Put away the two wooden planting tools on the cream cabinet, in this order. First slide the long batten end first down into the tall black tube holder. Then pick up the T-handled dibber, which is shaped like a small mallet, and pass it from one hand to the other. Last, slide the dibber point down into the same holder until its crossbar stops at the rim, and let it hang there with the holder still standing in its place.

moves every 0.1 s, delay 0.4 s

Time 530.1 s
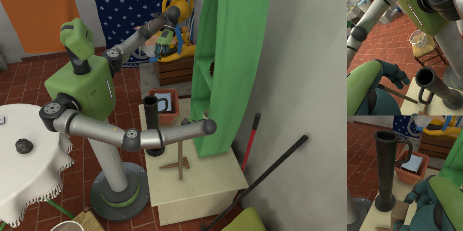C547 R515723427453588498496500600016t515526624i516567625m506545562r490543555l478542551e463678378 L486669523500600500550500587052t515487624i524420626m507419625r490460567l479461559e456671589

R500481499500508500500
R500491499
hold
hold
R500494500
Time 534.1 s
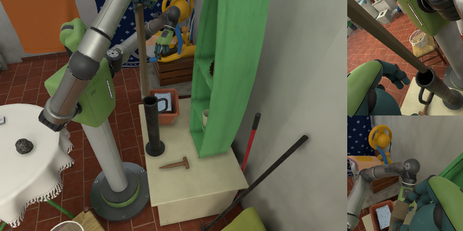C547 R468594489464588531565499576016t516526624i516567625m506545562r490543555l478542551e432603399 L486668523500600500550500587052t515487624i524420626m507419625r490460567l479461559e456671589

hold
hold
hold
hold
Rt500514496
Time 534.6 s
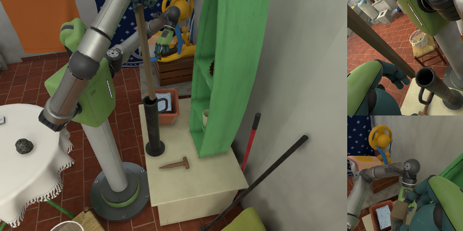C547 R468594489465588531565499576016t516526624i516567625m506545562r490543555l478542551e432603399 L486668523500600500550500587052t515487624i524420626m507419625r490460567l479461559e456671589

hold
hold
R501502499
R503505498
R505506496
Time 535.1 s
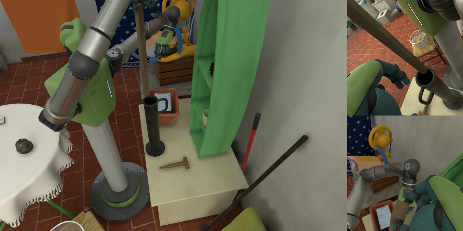C547 R468594489464588531565499576016t515526624i516567625m506545562r490543555l478542551e432603399 L486668523500600500550500587052t515487624i524420626m507419625r490460567l479461559e456671589

R506505496
R504505498
R501505500
R497505503
R495505505
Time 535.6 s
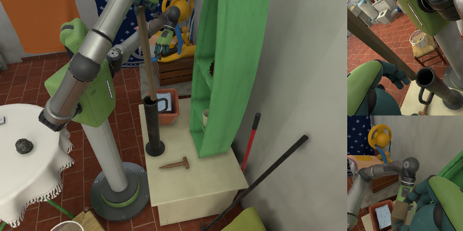C547 R470596488465588531565499576016t515526624i516567625m506545562r490543555l478542551e433604397 L486668523500600500550500587052t515487624i524420626m507419625r490460567l479461559e456671589

R495505506t503514497
R496506504
R498513502
R499520500
R500524500
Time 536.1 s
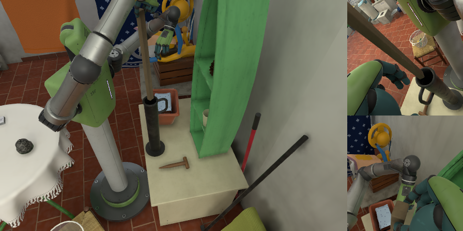C547 R469599489464588531564499576016t515526624i516567625m506545562r490543555l478542551e434604395 L486668523500600500550500587052t515487624i524420626m507419625r490460567l479461559e456671589

R500526500500499500500
R501531500500497501500
R501536500500495502500
R500543500501493502500
R499549500501492502500
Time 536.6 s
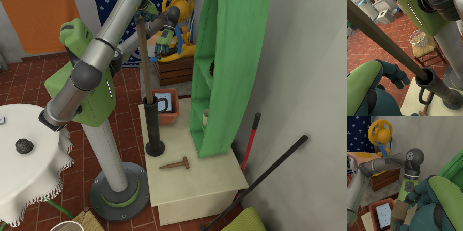C547 R468610490464588531564499577016t516526624i516567625m506545562r490543555l478542551e436608388 L486668523500600500550500587052t515487624i524420626m507419625r490460567l479461559e456671589

R499552500501491503500e520529487
R500551500501490503500e519529490
R500552500502490503500e519532492
R500554501502490503500e519534494
R500553500501491502500
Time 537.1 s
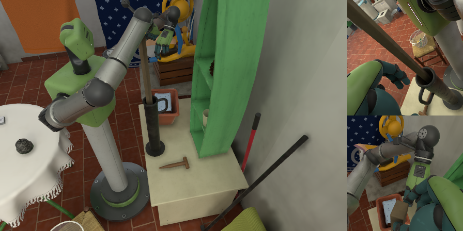C547 R467635490457586526553501585016t516526624i516567625m506545562r490543555l478542551e446621381 L486668523500600500550500587052t515487624i524420626m507419625r490460567l479461559e456671589

R499552501501491502500t500514496
R499553500501491503500e516538500
R500553500501491503500e514537502
R500551501501493502500e511533502
R499549501501495501500e508530501
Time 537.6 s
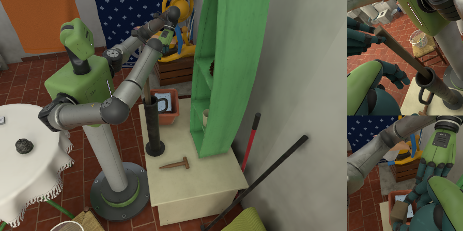C547 R466664490448583520537501593016t515526624i516567625m506545562r490543555l478542551e456640378 L486668523500600500550500587052t515487624i524420626m507419625r490460567l479461559e456671589

R500547500e505526499
R500547499t503514497e504524498
R501546499e503523499
R501542500e502522500
R500534500
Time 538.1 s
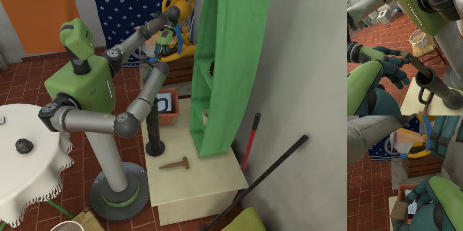C547 R466692490443581515526500597016t514526624i516567625m506545562r490543555l478542551e462658378 L486668523500600500550500587052t515487624i524420626m507419625r490460567l479461559e456671589

R500523500
R500511500
hold
R500500500
hold
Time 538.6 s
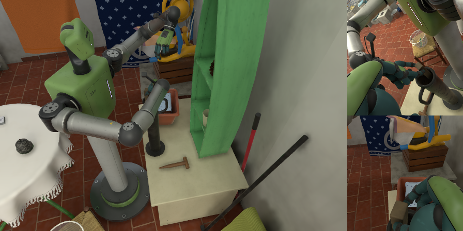C547 R466712490443581515526500597016t515526624i516567625m506545562r490543555l478542551e463669378 L486668523500600500550500587052t515487624i524420626m507419625r490460567l479461559e456671589

R500501500
R499506500
R498513501
R498516502499500501500
R499515502
R499513501e500504502
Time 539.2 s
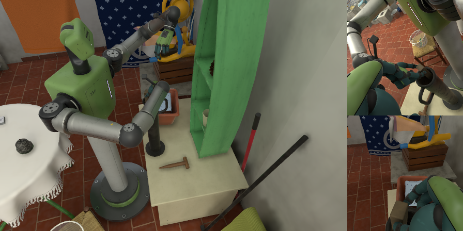C547 R466714490443581515526500597016t515526624i516567625m506545562r490543555l478542551e463670378 L486668523500600500550500587052t515487624i524420626m507419625r490460567l479461559e456671589

R499512500e500503501
R500510500
R501509500
R500506500
hold
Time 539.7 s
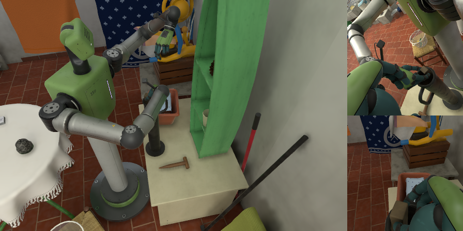C547 R465722490443581515526501597016t515526624i516567625m506545562r490543555l478542551e463674379 L486668523500600500550500587052t515487624i524420626m507419625r490460567l479461559e456671589

hold
hold
Rt501507499i501493499
Rt501500500i500499500
Rt500499500i500501500
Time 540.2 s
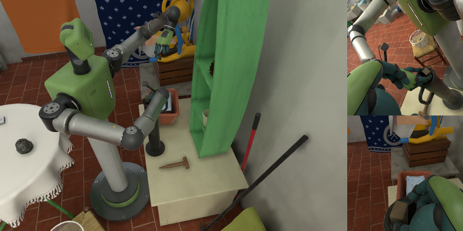C547 R465725490443581515526501597016t515525624i516567625m506545562r490543555l478542551e463676379 L486668523500600500550500587052t515487624i524420626m507419625r490460567l479461559e456671589

Rt500499500i500501500
Rt500498500i500502500
Ri500502500
hold
Rt500499500m500499502r500499501l500499501
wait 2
R500489500r500500501
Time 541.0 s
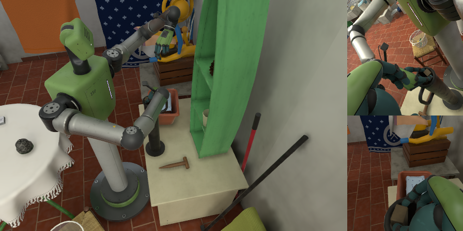C547 R465725490443581515526501597021t515522625i515571625m506545562r490543555l478542551e463676379 L486668523500600500550500587052t515487624i524420626m507419625r490460567l479461559e456671589

R499478499
R498471488500500498500m500500501r500500502l501500501e496480487
R497470474500499497500m500499505l501498503e490477475
R495479457499499495500i500501500m500500506r500498506l501499505
R493490447498499494500m500500506
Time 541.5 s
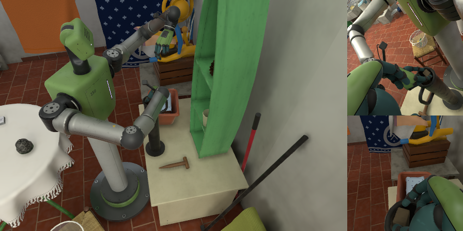C547 R465720490443581515526501597021t515522625i515571625m506544564r490542557l478541552e463673379 L486668523500600500550500587052t515487624i524420626m507419625r490460567l479461559e456671589

R492496446498499494500m500500505r500500504l500500502e473492454
R493497451498499495500r500500502l500500502e473493459
R494497462498499496500r500500502e478496470
R497498475m500500501r500500502l500500502e485498481
R499500488499499499500
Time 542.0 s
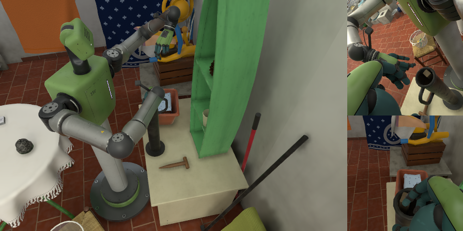C547 R462711468451586513525500597021t515522625i515572625m506544572r490540563l479540557e453665358 L486668522500600500550500587052t515487624i524420626m507419625r490460567l479461559e456671589

R500500496r500500501
R500500500
hold
hold
R500500500
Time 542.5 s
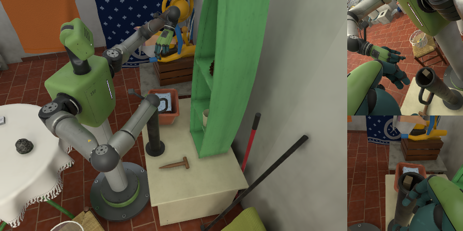C547 R461710456455588511524501597021t515522625i515572625m506543574r490541566l478539559e446663349 L486668523500600500550500587052t515487624i524420626m507419625r490460567l479461559e456671589

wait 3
Rt500496501i500505501m500500505
Rt500486502i502516502m499505523
Rt500475500i505524500m498528543
Rt500473498i506522499m499551544
Rt500480496i506517497m500549525
Rt500490498i504509498m502535507
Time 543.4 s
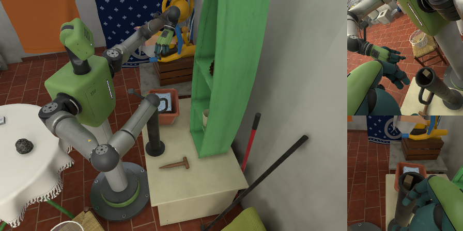C547 R461710456454588511524501597030t515516626i516579627m506543583r490540566l478539559e446663349 L486668523500600500550500587052t515487624i524420626m507419625r490460567l479461559e456671589

Ri502504499m502518500
hold
R501502500t500505501i500497500m500497499
R508509497500501498500t500510501i500490501m500489499
R516517494499501495500t500515501i500486501m500489500
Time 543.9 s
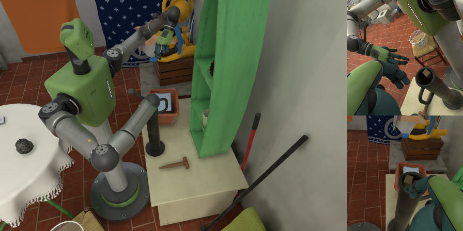C547 R461710456454588511524501597096t515488623i523604625m506603626r490540566l478539559e446663349 L486668523500600500550500587052t515487624i524420626m507419625r490460567l479461559e456671589

R526528491498500492500t500513500i500487500m500488500
R533536490497500490500t500512500i500489500m500488500e504513503
R537541489497501489500t500504500i500499500m500497500l501500500e504513504
R539544488497501488500t500510500i500496500m500495500r500500498l501500499e505515505
R539545487496501488500t500502500r499500500l501500501e505517506
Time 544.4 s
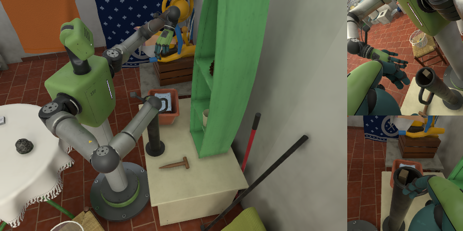C547 R468718453461591510525500597073t515503624i523591626m506593625r490540566l478539559e447667349 L486668523500600500550500587052t515487624i524420626m507419625r490460567l479461559e456671589

R538547488496501487500t500504500i500497500m500497500r499500500l500499500e505519507
R530550493496501486500t500498500i500499500m500499500r500500501l500500501e505519507
R522556497496501484500e505518509
R512559502495502483500
R505560505495502483500
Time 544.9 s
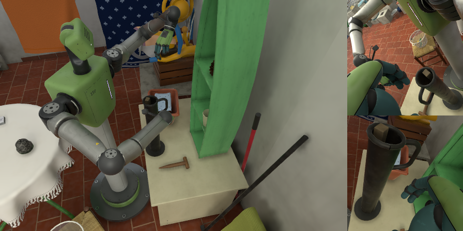C547 R489742447481598504526501596057t515512624i523584625m506584625r490540566l479539559e449676352 L486668523500600500550500587052t515487624i524420626m507419625r490460567l479461559e456671589

R500559507496501484500
R499557506496501484500
R500558507496501485500
R501561508497501487500
R501562508498501491500
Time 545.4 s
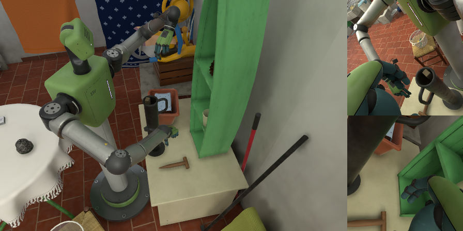C547 R497774447510599496529501596058t515511624i523584625m506584625r490540566l479539560e453687359 L486668523500600500550500587052t515487624i524420626m507419625r490460567l479461559e456671589

R501563508499501495500
R502559509
R502554508
R501542506500500499500
R501530504
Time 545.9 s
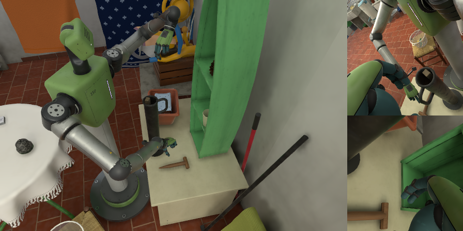C547 R498807452528596491530500596058t515511624i523584625m506584625r490540566l479539560e446716368 L486668523500600500550500587052t515487624i524420626m507419625r490460567l479461559e456671589

R501516503
hold
R500500500
hold
hold
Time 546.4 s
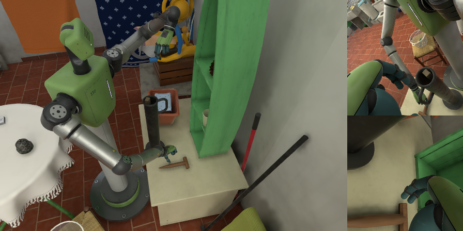C547 R499827455529595491529500596058t515511624i523584625m506584625r490540566l479539560e443727380 L486668523500600500550500587052t515487624i524420626m507419625r490460567l479461559e456671589

Re497503499
Re492509498
R499501500e487513498
Re485515498
R500500499500500501500e484515499
R500500499e482517501
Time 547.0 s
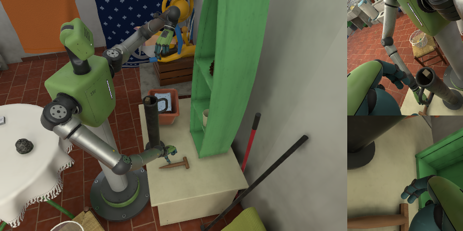C547 R499827455530595491530500596058t515511624i523584625m506584625r490540566l479539560e442729379 L486668523500600500550500587052t515487624i524420626m507419625r490460567l479461559e456671589

R499501499e481517502
Re480517504
R500505500e484515508
R503515500e495508514
R506524501500499500500
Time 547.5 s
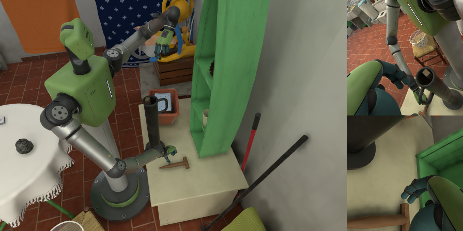C547 R499827455529595491530500595058t515511624i523584625m506584625r490540566l479539560e433737379 L486668523500600500550500587052t515487624i524420626m507419625r490460567l479461559e456671589

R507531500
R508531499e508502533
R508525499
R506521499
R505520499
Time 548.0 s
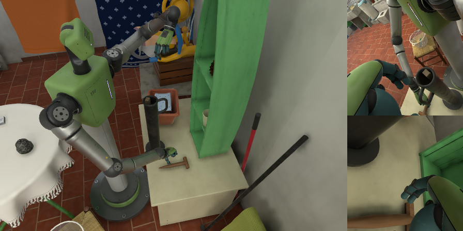C547 R501834455529595491529500596058t515511624i523584625m506584625r490540566l479539560e432741388 L486668523500600500550500587052t515487624i524420626m507419625r490460567l479461559e456671589

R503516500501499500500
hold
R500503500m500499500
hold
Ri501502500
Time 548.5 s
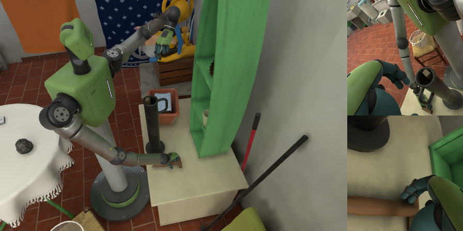C547 R505847454529595491530500595058t515511624i523584625m506584625r490540566l479539560e431743408 L486668523500600500550500587052t515487624i524420626m507419625r490460567l479461559e457671589

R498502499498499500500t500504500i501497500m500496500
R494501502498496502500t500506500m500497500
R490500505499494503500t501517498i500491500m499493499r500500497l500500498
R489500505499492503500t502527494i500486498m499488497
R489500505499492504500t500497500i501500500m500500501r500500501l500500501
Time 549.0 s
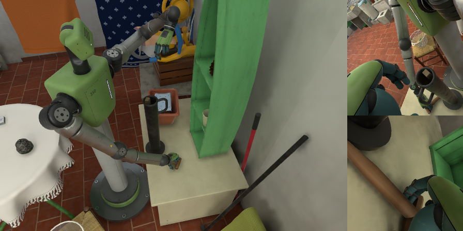C547 R505848454529595492530499596056t515511624i523582625m507583625r490540566l479539560e431743409 L486668523500600500550500587052t515487624i524420626m507419625r490460567l479461559e456671589

R490501504500493504500i501505501r500500502l500500501
R491501504500494503500t499483503i501508502
R491502503500494503500t500494501i501507501m500502500
R492502502500495503500i502506501
R494503501i502506501
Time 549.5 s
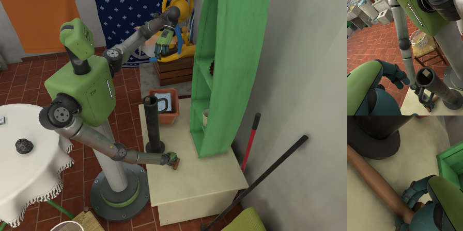C547 R500848457524597494518501598033t516525623i523573624m506575625r490540565l478539559e432743408 L486668523500600500550500587052t515487624i524420626m507419625r490460567l479461559e456671589

Ri502505500
R498503499499499500500
hold
Ri502504500
R497502500499501500500e501499497
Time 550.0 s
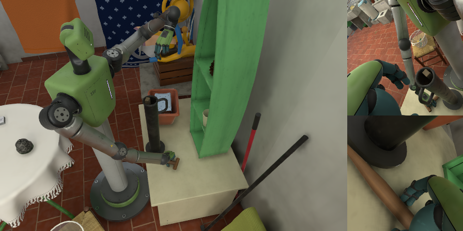C547 R497848458521598497511501599048t515515625i523578626m506578625r490540566l478539559e432743409 L486668523500600500550500587052t515487624i524420626m507419625r490460567l479461559e456671589

R494502501499503501500i502503501
R492503501499505502500
R491503502500505502500
R490503502500505502500i502502500
R490503502499505502500
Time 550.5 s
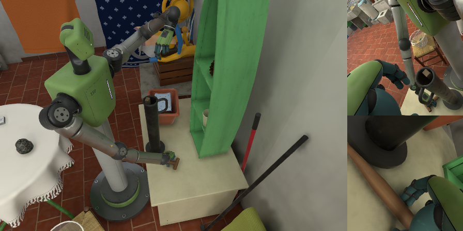C547 R496848458521598497512501599049t515515625i524580625m506578625r490540566l478539559e432743407 L486668523500600500550500587052t515487624i524420626m507419625r490460567l479461559e456671589

R491503502499504501500i502501500
hold
Ri501500501
R498503500499500501500
Ri501499500
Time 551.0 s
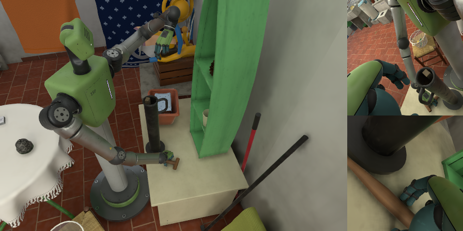C547 R492848460517598496521500598049t515515625i524580625m506578625r490540566l478539559e430744401 L486668523500600500550500587052t515487624i524420626m507419625r490460567l479461559e456671589

hold
Rt500505500i500495500m500495500
hold
Rt500505500m500495500
Rt500505500i500494500m500495500
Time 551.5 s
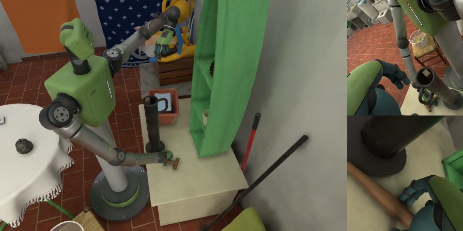C547 R492848460517598496523500597049t515515625i524580625m506578625r490540566l478539559e430744401 L486668523500600500550500587052t515487624i524420626m507419625r490460567l479461559e456671589

Rt500504500m500495500
Rt500505500i500493500m500495500
Rt499505500m500495500
Rt499505500i500492499m500495500
R498503497499500500500t500505500i500492499m500495500
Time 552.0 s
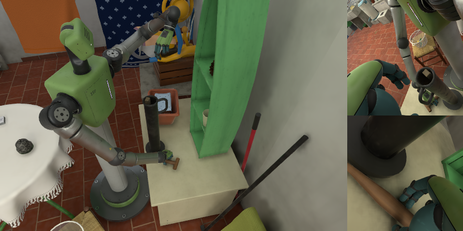C547 R491848460517598496523500597036t516522625i524577626m506570625r490540566l478539559e430744401 L486668523500600500550500587052t515487624i524420626m507419625r490460567l479461559e456671589

Rt500500499i500492500m500499500
R499503498
Ri500494500
Ri500492499
Rt500499500i500492499
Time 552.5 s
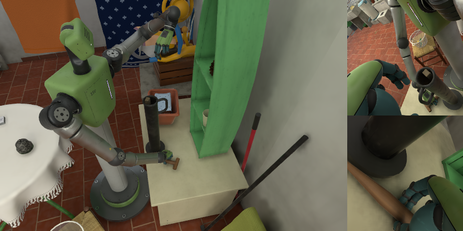C547 R491848460517599496523500597026t515527625i524570626m506565626r490540566l478539559e430744400 L486668523500600500550500587052t515487624i524420626m507419625r490460567l479461559e456671589

Ri500492499
Rt500503500i499498499m500498499
Rt501510498i499496498m500496498r500500498l501500499
Rt501514497i499495498m500494498r500500497l501500497
Ri499493498
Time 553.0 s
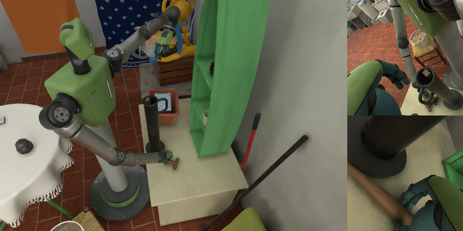C547 R491848460517599496523500597025t515524624i524564626m506565626r490540566l478539559e430744401 L486668523500600500550500587052t515487624i524420626m507419625r490460567l479461559e456671589

Rm500494498r500500497l501500497
Rr500500497
Rl500500498
Rm499494498r500500497l500500498
R499498496 Lt500499500i500501500m500501500
R499488492r500501497l500501498
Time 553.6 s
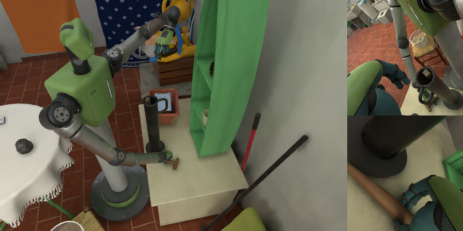C547 R491848460517599496523500597022t515527624i524564625m507564625r490540561l479539555e430744401 L486668523500600500550500587052t515487624i524420626m507419625r490460567l479461559e456671589

R501477490499500498500t501508498i500496499m500496498l500501498e504492463
R500469487499498494500
R498465485500497489500t501510498m500495498r499501499l500501499
R497461481501495484500t500510498i499497500m500493498
R495458481501494481500t500510497m500492497r500501499l500501499
R495455481501493477500i499495499m499490497r500502499
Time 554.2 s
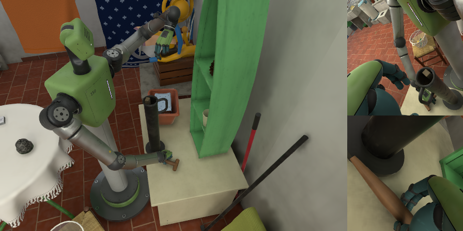C547 R491841457519598495522501598021t515527624i524563625m506564625r490541557l479540552e432741386 L486668523500600500550500587050t515486624i524420626m507420625r490460567l479461559e456671589

R496452482501492475500t499510498
R497453486500492474500
R498455492500492474500
R497456495501491473500
R498457496501491473500
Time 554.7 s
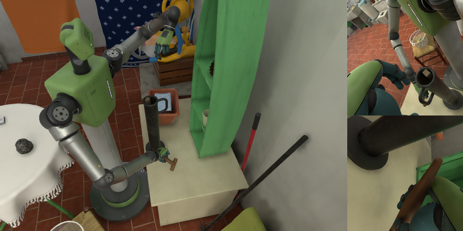C547 R489818448551586501510493599017t516529623i523559625m506564625r490543556l478542551e416740361 L486668523500600500550500587050t515486624i524420626m507420625r490460567l479461559e456671589

R499458496501491474500t498511497
R499457497501491474500
R499457497501492475500
R499456497501491474500 L500500500500501500500
R500455497501491474500 L499498498
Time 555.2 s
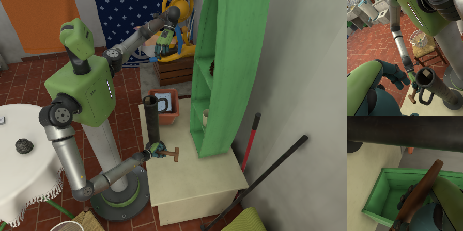C547 R489792444585551514490491599017t516529624i523558624m505564626r490543556l478542551e399740352 L486668523500600500550500587050t515486624i524420626m507420625r490460567l479461559e456671589

R501452499501491476500 L498495494500501500500
R500446503502490482500 L497492491500502500500
R500440507502489487500 L498490489500503500500
R500439509501490491500t497511497i500498500e526470480 L497488487500503500500
R499440511501490494500 L496486485500503500500
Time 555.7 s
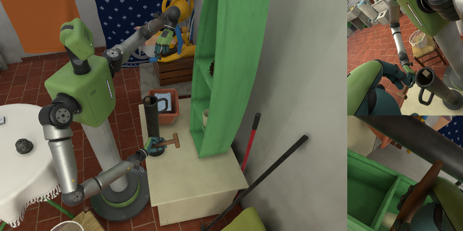C547 R489766443595507529471498596017t516529624i523558624m505564626r490543556l478542551e394736346 L486668522500600500551500586050t515486624i524420626m507420625r490460567l479461559e458671589

R499440511501489494500 L495484483500504501500
R499438512502489494500 L495482481500505501500
R497438516502490495500 L495481480499505500500
R494441521501490497500 L495480480499504500500
R492444526500490498500 L494481479500504500500e522489478
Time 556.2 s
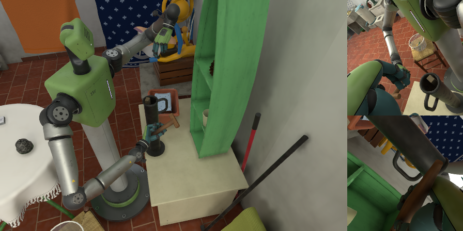C547 R487733448587488547453503588017t515529624i523558625m505564626r490543556l478542551e408720337 L484661515500600500555500583050t515486624i524420626m507420625r490460567l479461559e471672581

R491446529501491499500 L493484479500505500500
R490448531501491500500 L490490479500504500500
R489452533500491500500 L488497480
R487466536500492500500 L487503482
R486484539501494500500 L488506486
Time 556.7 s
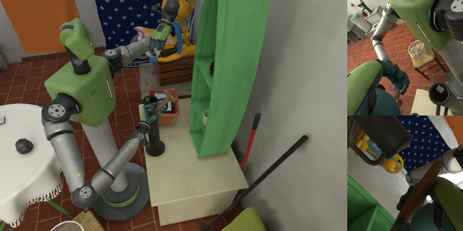C547 R484701459576481562437505578017t515529624i523558625m505564626r490543556l478542551e425702336 L481651504500600500563500578050t515486624i524420626m507420625r490460567l479461559e484668568

R486497541501495499500 L490506488
R487506539500496499500 L492505490499501501500
R488507532500497500500 L493504492
R491505524500497500500 L495503495
R495503513 L498502497
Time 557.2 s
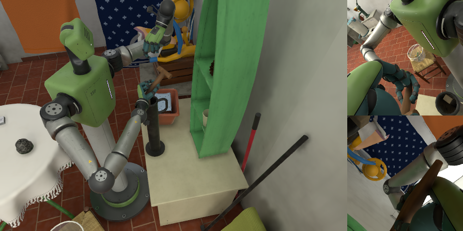C547 R477684479566482572427504568017t514529624i523558625m505564626r490543556l478542551e442694348 L475651495500600501564499576050t515486624i524420626m507420625r490460567l479461559e488667564

hold
R500500500
R500500500
hold
R500501497502500499500 L500500500499499500500
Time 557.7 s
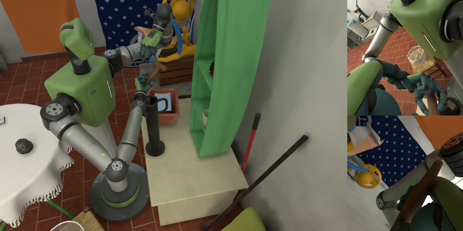C547 R472687492563481576424505565017t514529624i523558625m505564626r490543556l478542551e448698357 L473653492500600500565501576050t515486624i524420626m507420625r490460567l479461559e489667563

R500502494503500496500 L501500499498499501500
R500503491504499494500 L502501498497499502500
R500502490504498494500 L502501497497499503500
R499503490505499494500 L502501497496498503500
R499503490505499494500 L503502497495498503500
R500503490505499494500 L504503497494498504500
